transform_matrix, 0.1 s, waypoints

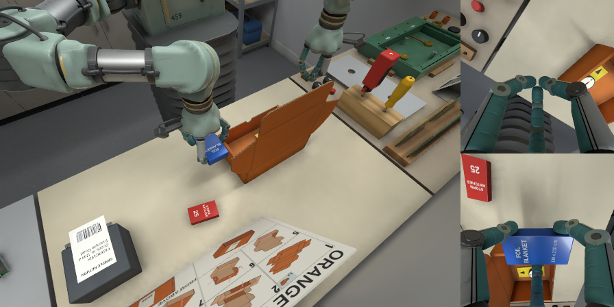R 493 -176 113, 0 0 -100, -85 53 0, 67, tips 0 -40 146, 33 16 146, -43 24 146. L 463 220 155, 0 0 -100, 94 -33 0, 6, tips 0 11 147, 9 -5 147, -9 -5 147. Base. Camera 800 -301 578, -46 30 -84, 55 84 1
right matrix: -0.529 -0.849 -0.004 0.493 -0.849 0.529 -0.004 -0.176 0.006 0.002 -1.000 0.113; gripper: 0.067; thumb: 0.000 -0.040 0.146; index: 0.033 0.016 0.146; middle: -0.043 0.024 0.146
left matrix: 0.332 0.943 0.000 0.463 0.943 -0.332 0.001 0.220 0.001 0.000 -1.000 0.155; gripper: 0.006; thumb: 0.000 0.011 0.147; index: 0.009 -0.005 0.147; middle: -0.009 -0.005 0.147
base: 0.000 0.000 0.000

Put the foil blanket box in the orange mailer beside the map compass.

right matrix: -0.514 -0.858 0.001 0.513 -0.858 0.514 0.002 -0.109 -0.002 0.000 -1.000 0.113; gripper: 0.053; thumb: 0.000 -0.037 0.145; index: 0.026 0.016 0.144; middle: -0.030 0.017 0.145
left matrix: 0.338 0.941 0.000 0.463 0.941 -0.338 0.001 0.220 0.001 -0.001 -1.000 0.155; thumb: 0.000 0.012 0.147
base: 0.000 0.000 -0.001
